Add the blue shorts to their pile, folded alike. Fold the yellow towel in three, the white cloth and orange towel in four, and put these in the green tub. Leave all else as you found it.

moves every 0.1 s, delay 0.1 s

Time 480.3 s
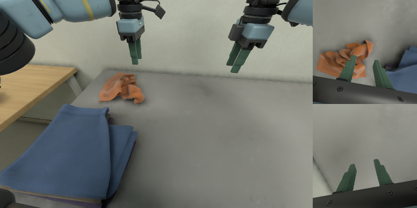C540 R572550335500600500475500403041e593512263 L492550356500600500475500403039e436514306 E514540

hold
hold
hold
hold
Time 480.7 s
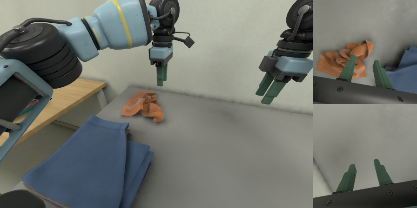C536 R583552326500600500466500406041e596514252 L505551355500600500465500406039e444515311 E520536

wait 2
R494501502501496500500 L495501501500499500500
R487502504502491500497 L489501502500497500503
R479504507503487501500 L483502504500496500500
R474505509503484501500 L480504505500496500500
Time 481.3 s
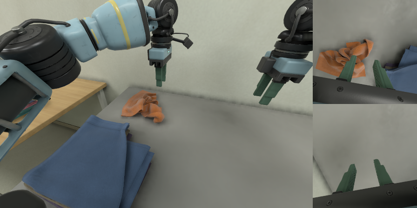C536 R579552327500600502474501403038e595515253 L502552355500600500468500405042e440516311 E520536

R473506510503483501500 L479506505500495500500
R472507510504482501500 L479507505500495500500
R473507509504482501500 L480507505500495500500
R473507509504482501500 L480508505500495500500
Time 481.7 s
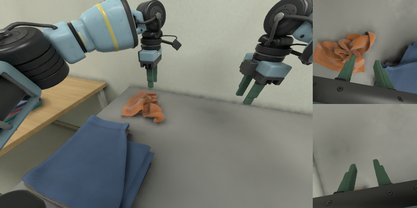C536 R566555332497600507503507400038e592516257 L492555358500600500476500403042e432517312 E520536

R474508510503483501500 L480509505500495500500
R474509510503483501497 L480510505499494500503
R474509510504482501497 L481510505499494500500
R474509510504482501500 L481510504500495500500
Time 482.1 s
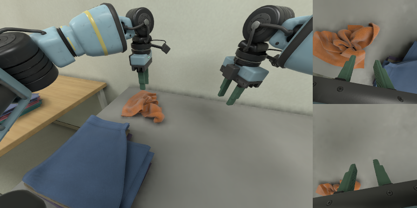C536 R556558336494599510525511404035e587519260 L485558360500600500483500401045e424520312 E520536

R474510510504483501500 L481511504500496500500
R474510510504483501500 L482511504500496500500
R474511511505483500500 L483513504500495500500
R475511511505483499500 L483514504500495500500
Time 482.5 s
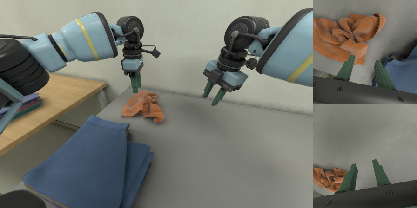C536 R544563341489598514552518417035e581522264 L476564362500600500491500400045e417522312 E520536

R474512511506483498500 L482516504500496500500
R474513510506483498497 L482517504500496500500
R475514510505483499500 L483519503500496500500
R475515511505483499500 L484520503500496500500e486505497
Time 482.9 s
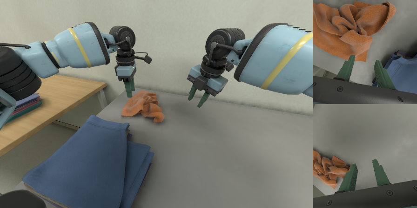C536 R534568345488597519570522432032e575526267 L469570363500600500496500400045e411526312 E520536

R475516512505483499500 L484521503500497500500e486507497
R475516512506483499500 L484521504500496500500e488508498
R475517512506483499500 L484523503500496500500
R476517511505484498500 L485523503500496500500
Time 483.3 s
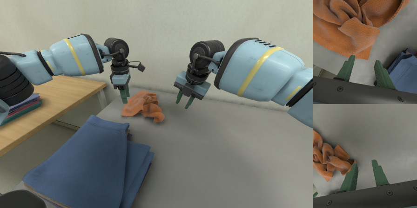C536 R523575350484596522585525454032e567531270 L462579365500600500502500400045e405530311 E520536

R481513508504487499500 L488519502500497500500
R487509506503491499500 L492513502500498500500
R495505503502495500500 L496507501
R498502501 L499502500
